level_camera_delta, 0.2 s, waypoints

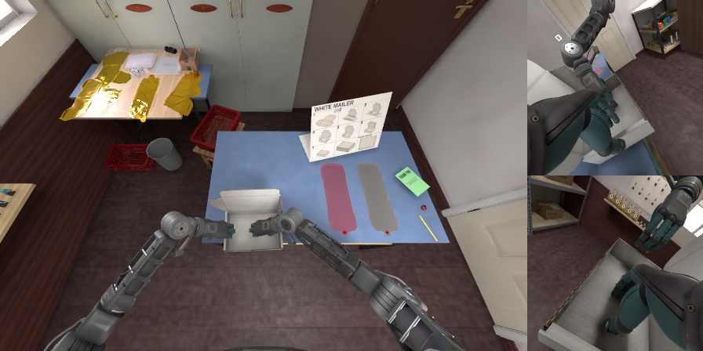R -1 840 115, 1 100 -1, -100 1 -4, 46, tips 15 17 125, 21 76 126, 4 81 126, -13 76 122. L -170 760 96, 0 100 0, -100 0 -5, 31, tips 15 -24 124, 21 -70 125, 4 -70 125, -12 -70 122. Base. Head 0 64. Camera 1639, 0 90 44, 100 0 0

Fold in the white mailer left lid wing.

R509497495501501495494t500503500i499498500m500494500r500497500 L487483503496490495509t500505500i500496500m500495500r500496500 B500500500
